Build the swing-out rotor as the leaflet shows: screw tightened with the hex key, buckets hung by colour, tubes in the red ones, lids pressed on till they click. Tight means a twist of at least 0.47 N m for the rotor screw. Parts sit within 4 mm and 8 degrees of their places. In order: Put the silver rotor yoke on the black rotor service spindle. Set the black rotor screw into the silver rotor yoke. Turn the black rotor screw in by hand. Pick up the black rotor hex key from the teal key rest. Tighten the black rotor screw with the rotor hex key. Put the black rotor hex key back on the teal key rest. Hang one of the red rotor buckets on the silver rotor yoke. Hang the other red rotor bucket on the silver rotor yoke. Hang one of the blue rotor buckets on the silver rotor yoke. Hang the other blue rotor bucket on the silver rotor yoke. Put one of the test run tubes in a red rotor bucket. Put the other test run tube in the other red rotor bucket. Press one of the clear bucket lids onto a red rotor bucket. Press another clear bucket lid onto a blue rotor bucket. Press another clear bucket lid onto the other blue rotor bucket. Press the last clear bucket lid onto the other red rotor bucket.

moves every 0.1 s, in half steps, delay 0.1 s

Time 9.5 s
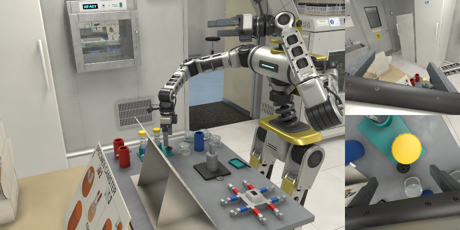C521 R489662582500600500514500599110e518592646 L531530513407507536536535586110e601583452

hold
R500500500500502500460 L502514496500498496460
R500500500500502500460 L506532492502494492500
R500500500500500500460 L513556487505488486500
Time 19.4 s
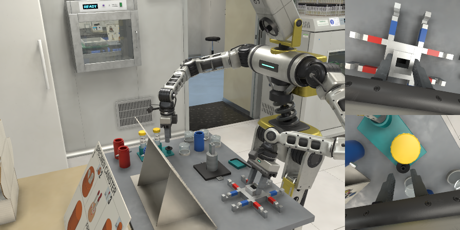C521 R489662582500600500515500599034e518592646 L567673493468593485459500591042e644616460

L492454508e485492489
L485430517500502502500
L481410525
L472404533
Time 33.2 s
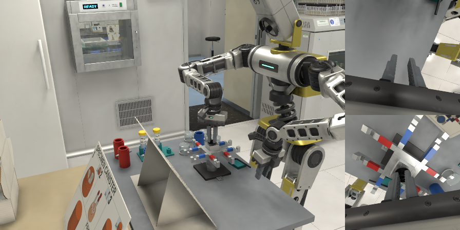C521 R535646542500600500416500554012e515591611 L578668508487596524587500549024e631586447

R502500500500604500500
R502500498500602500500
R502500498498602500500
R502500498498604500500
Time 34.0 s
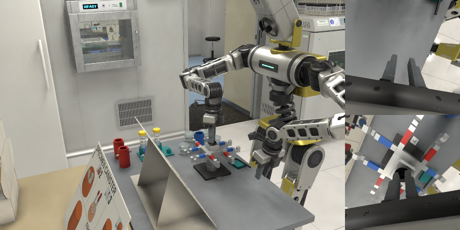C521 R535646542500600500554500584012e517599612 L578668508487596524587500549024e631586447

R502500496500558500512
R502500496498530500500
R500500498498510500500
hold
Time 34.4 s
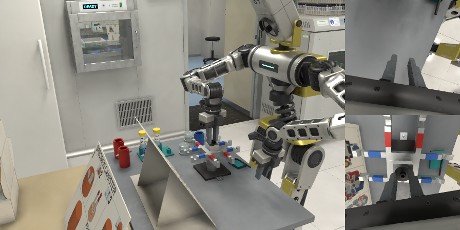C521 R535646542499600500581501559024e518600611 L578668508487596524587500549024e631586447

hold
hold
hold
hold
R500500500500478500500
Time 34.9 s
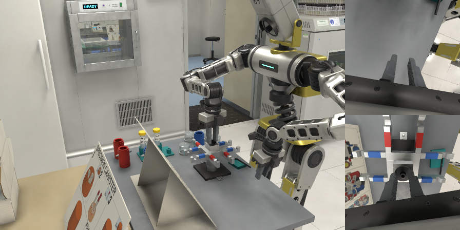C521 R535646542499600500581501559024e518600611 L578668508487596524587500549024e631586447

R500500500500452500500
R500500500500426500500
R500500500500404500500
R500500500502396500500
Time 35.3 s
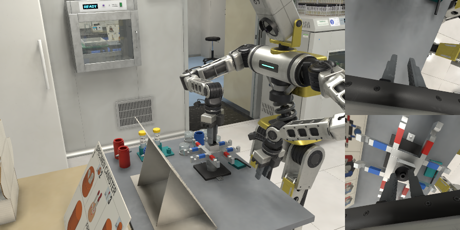C521 R535646542500600500539501592024e517597612 L578668508487596524587500549024e631586447

R500500500502396500500
R500500500500394500500
R500500500500394500500
R500500500500394500500
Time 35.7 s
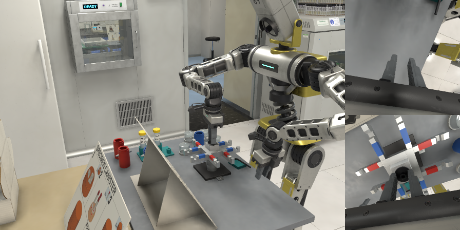C521 R535646542500600500461500592024e516594611 L578668508487596524587500549024e631586447

R500500500500394500500
R500498500500396500500
R500498500500396500500
R500500500500394500500
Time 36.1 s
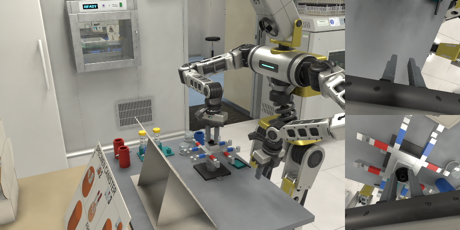C521 R535646542500600500406500535024e515590611 L578668508487596524587500549024e631586447

R500500500500394500500
R500500502500396500500
R500500500500396500500
R500500500500394500500
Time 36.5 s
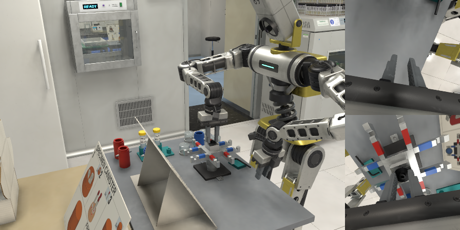C521 R535646542500600500410500457024e514587611 L578668508487596524587500549024e631586447

R500500500500394500500
R500500500500394500500
R500500500500394500500
R500500500500396500500
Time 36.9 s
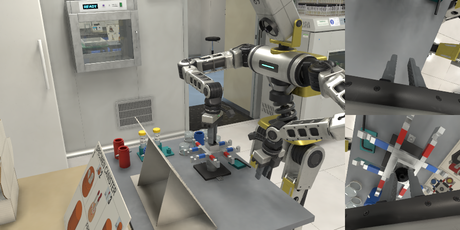C521 R535646542500600500469500405024e514585611 L578668508487596524587500549024e631586447

R500500500500400500500
R500500500500416500500
R500500500502440500500
R500500500502468500500
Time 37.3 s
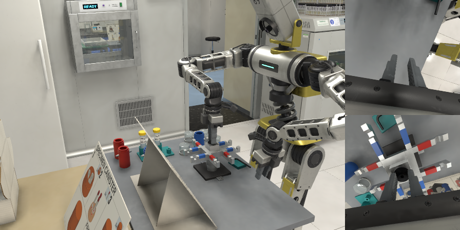C521 R535646542500600500531500405024e514583610 L578668508487596524587500549024e631586447

hold
hold
R500500500500500500476
hold
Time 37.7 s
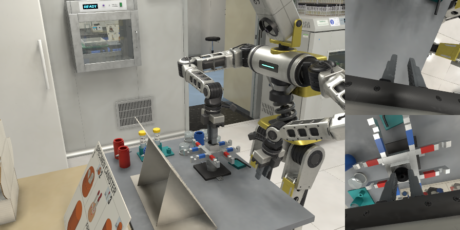C521 R535646542500600500536500407019e514583610 L578668508487596524587500549024e631586447

hold
R500500498
R500500498498504500500
R500500498498524500500
R500500498500548500500
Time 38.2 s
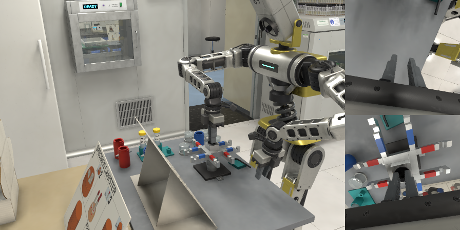C521 R535646542500600500532500405012e514583611 L578668508487596524587500549024e631586447

R500500498500574500500
R500500498498596500500
R500500498498606500500
R500500498498608500500
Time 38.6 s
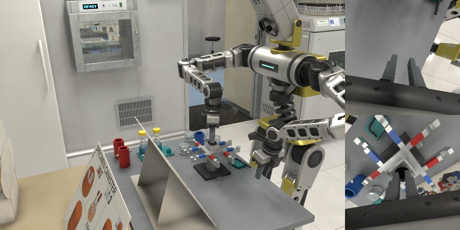C521 R535646542500600500472500404012e514585611 L578668508487596524587500549024e631586447

R500500498498608500500e500502502
R500500498500606500500
R500500498500606500500
R500500498498606500500
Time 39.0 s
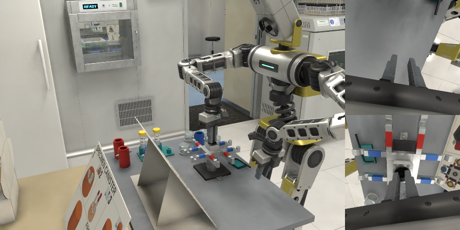C521 R535646542500600501411500455012e514587611 L578668508487596524587500549024e631586447

R500500498498608500500
R500500498500608500500
R500500498500606500500
R500500498498606500500
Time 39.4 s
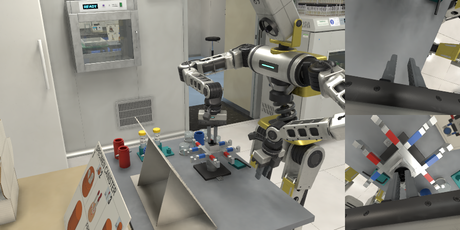C521 R535646542500600500406500534012e515590611 L578668508487596524587500549024e631586447

R500500498498606500500
R500500498500606500500
R500500498500608500500
R500500498500608500500
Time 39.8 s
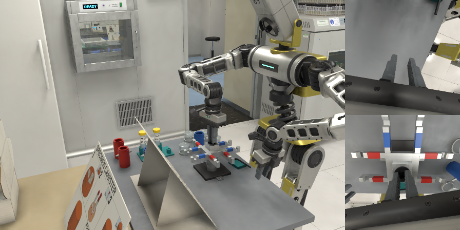C521 R535646542500600500460500592012e515593611 L578668508487596524587500549024e631586447

R500500498500606500500
R500500498498606500500
R500500498498606500500
R500500498500604500500
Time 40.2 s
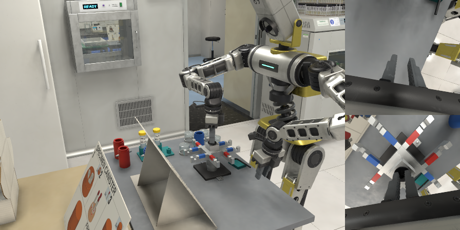C521 R535647542500600500540500592012e517597612 L578668508487596524587500549024e631586447

R500500498500584500500
R500500498500560500512
R500500498500532500500
hold
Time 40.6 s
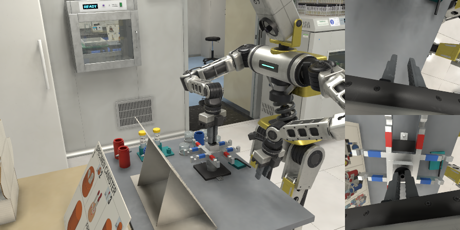C521 R535646542500600500583500556024e518600611 L578668508487596524587500549024e631586447

hold
hold
hold
R500500500500478500500
R500500500500452500500
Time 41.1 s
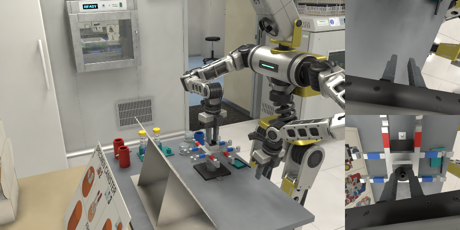C521 R535647542500600500582500557024e517600611 L578668508487596524587500549024e631586447

R500500500500424500500
R500500500500404500500
R500500500500396500500
R500500500500394500500
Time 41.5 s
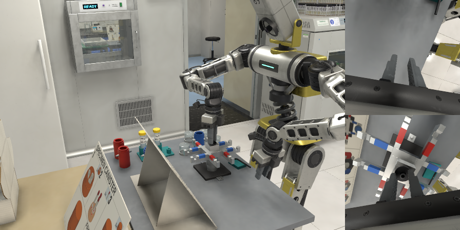C521 R535647542500600500534500594024e516596611 L578668508487596524587500549024e631586447

R500500502500394500500
R500500502500394500500
R498500500500394500500
R500500500500394500500
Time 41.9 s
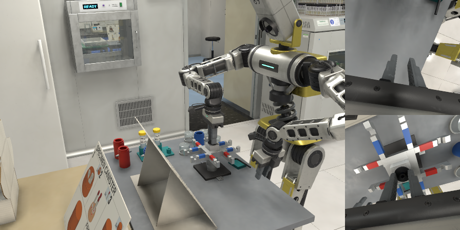C521 R535647542500600500455500589024e515592611 L578668508487596524587500549024e631586447

R500500500500394500500
R500500500500394500500
R500500500500394500500
R500500500500392500500
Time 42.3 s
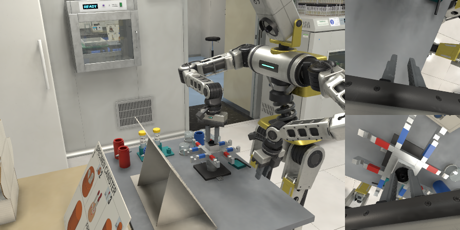C521 R535647542500600500404500528024e514589611 L578668508487596524587500549024e631586447

R500500500500392500500
R500498498500394500500
R500500500500394500500
R500500500500394500500
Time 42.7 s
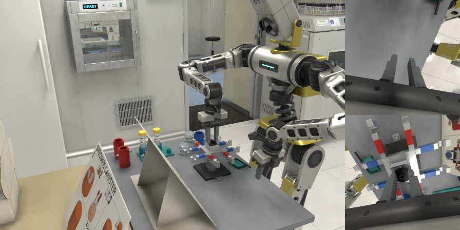C521 R535647542500600500414500449024e514587611 L578668508487596524587500549024e631586447

R500500500500394500500
R500500500500394500500
R500500500500394500500
R500500500500398500500
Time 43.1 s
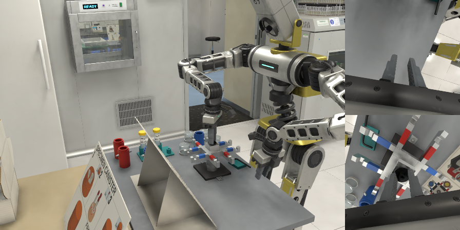C521 R535647542500600500478500403024e514584611 L578668508487596524587500549024e631586447

R500500500500416500500
R500500500500440500500
R500500500500468500500
hold
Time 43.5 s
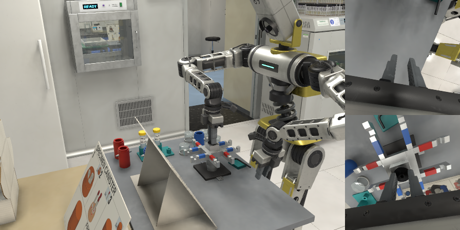C521 R535647542500600500533500406024e514583611 L578668508487596524587500549024e631586447

hold
R500500500500500500476
hold
hold
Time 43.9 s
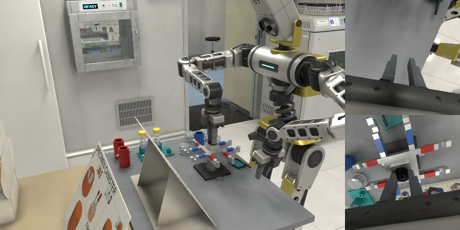C521 R535647542500600500535500406013e514583611 L578668508487596524587500549024e631586447

hold
R500500498500504500500
R500500498500524500500
R500500498500548500500
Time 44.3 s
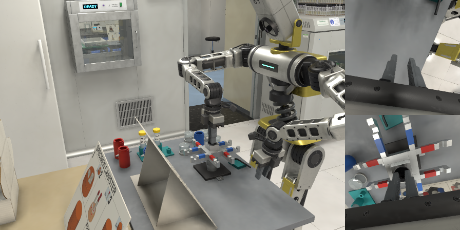C521 R535647542500600500528500404012e514583610 L578668508487596524587500549024e631586447

R500500498498574500500
R502500498498596500500
R502500498500606500500
R502500498500608500500
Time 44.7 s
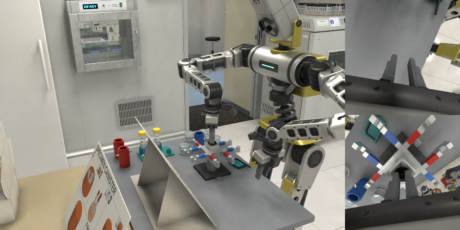C521 R535647542500600500462500407012e514585611 L578668508487596524587500549024e631586447

R500500498498608500500
R500500498498606500500e500504502
R500500498498608500500
R500500498498608500500
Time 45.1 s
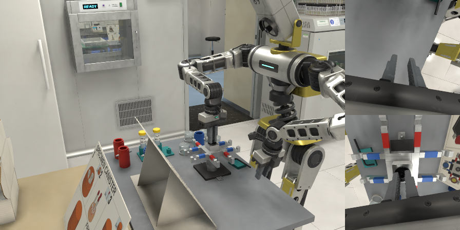C521 R535647542500600500407500464012e514587611 L578668508487596524587500549024e631586447

R500500498498608500500
R500500498500606500500
R500500498500606500500
R500500498498608500500
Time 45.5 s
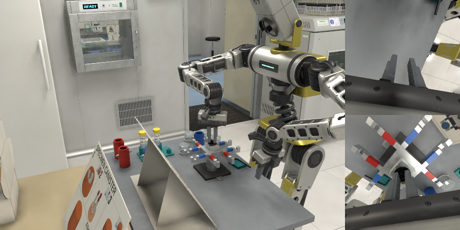C521 R535647542500600500410500543012e515590611 L578668508487596524587500549024e631586447

R500500498498608500500
R500500498500606500500
R500500498500606500500
R500500498500606500500
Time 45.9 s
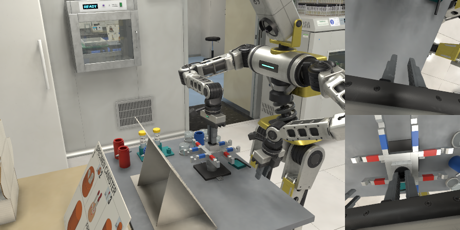C521 R535647542500600500470500595012e515593611 L578668508487596524587500549024e631586447

R500500498498606500500
R500500498498608500500
R500500498500608500500
R500500498500602500500
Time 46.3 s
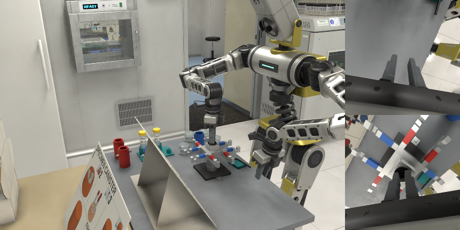C521 R535647542500600500549500587012e517597612 L578668508487596524587500549024e631586447

R500500498500584500500
R500500498498560500512
R500500498498532500500
hold
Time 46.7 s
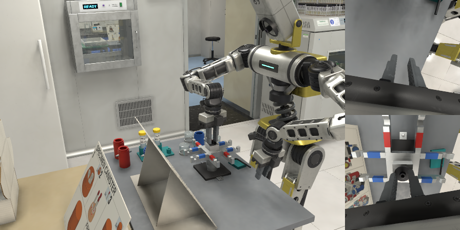C521 R535647542500600500583501555024e517600612 L578668508487596524587500549024e631586447

hold
hold
hold
R500500500500478500500
R500500500500452500500
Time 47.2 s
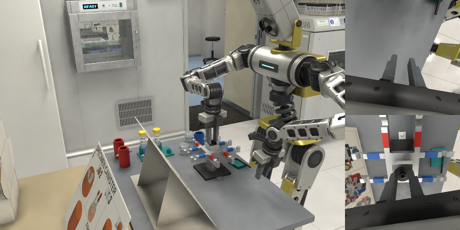C521 R535647542500600499580501560024e517600612 L578668508487596524587500549024e631586447

R500500500502424500500
R500500502502404500500
R500500500500396500500
R500500500500394500500
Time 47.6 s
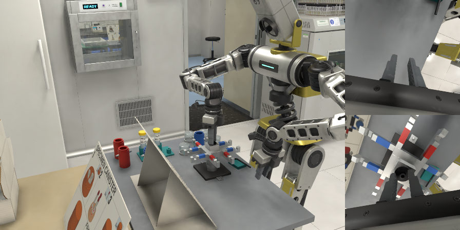C521 R535647542500600500525500597024e516596611 L578668508487596524587500549024e631586447

R500498500500394500500
R500500500500394500500
R498500500500392500500
R500500500500392500500
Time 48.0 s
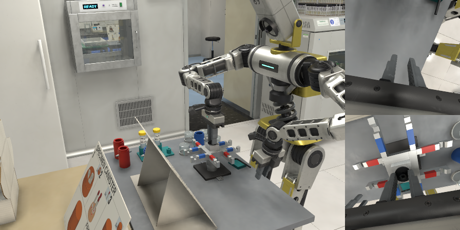C521 R535647542500600500446500584024e515593611 L578668508487596524587500549024e631586447

R500500500500394500500
R500500500500394500500
R500500500500394500500
R500500500500394500500
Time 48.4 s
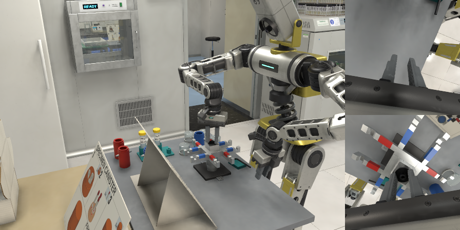C521 R535647542500600500402500518024e515589611 L578668508487596524587500549024e631586447

R500500500500394500500
R500498500500394500500
R500500500500394500500
R500500500500392500500
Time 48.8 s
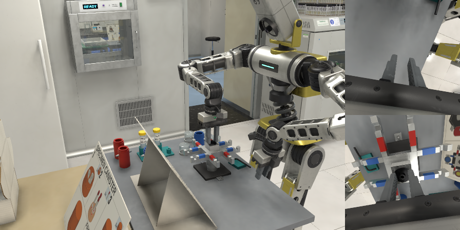C521 R535647542500600500419500441024e514587611 L578668508487596524587500549024e631586447

R500500500500392500500
R500500500500394500500
R500500500500394500500
R500500500500398500500
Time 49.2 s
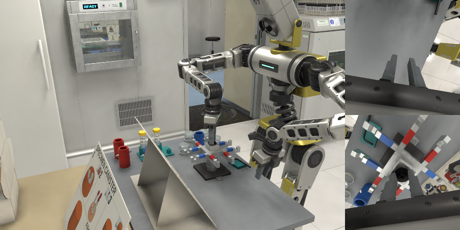C521 R535647542500600500488500401024e514584611 L578668508487596524587500549024e631586447

R500500500500416500500
R500500500500440500500
R500500500500468500500
hold
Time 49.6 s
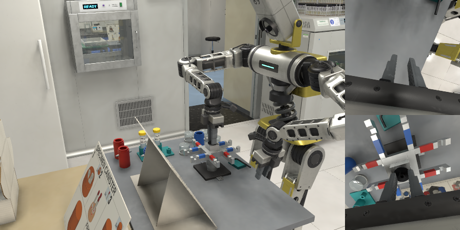C521 R535647542500600500535499406024e514583611 L578668508487596524587500549024e631586447

hold
R500500500500500500476
hold
hold
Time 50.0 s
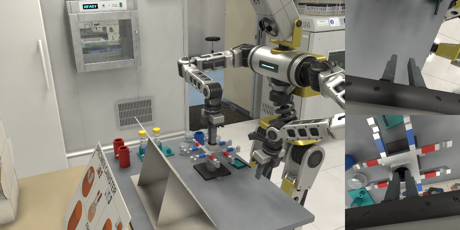C521 R535647542500600500535500406012e514583611 L578668508487596524587500549024e631586447

hold
R500500498500504500500
R500500498500524500500
R500500498500548500500
R500500498500574500500
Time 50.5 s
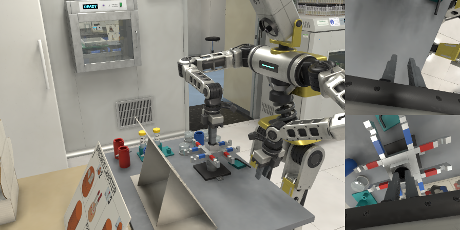C521 R535647542500600500518500402012e514584610 L578668508487596524587500549024e631586447

R500500498500596500500
R500500498498606500500e500502502
R502500498498608500500
R500500498498608500500
